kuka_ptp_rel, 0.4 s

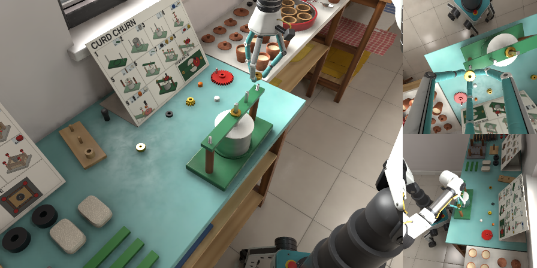R joints 68 96 -66 127 -87 89 -160, 307 -381 1001, 0 1 -100, 98 19 0, 24, tips 0 -19 199, 16 9 199, -16 9 200. Torso joints 392. Base. Camera 370 333 1556, 9 -64 -76, -99 -14 0

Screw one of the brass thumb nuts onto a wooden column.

PTP_REL {A1 -0.42, A2 -0.01, A3 -0.33, A4 1.24, A5 -0.45, A6 -0.66, A7 1.24}
GRIP(9.0)
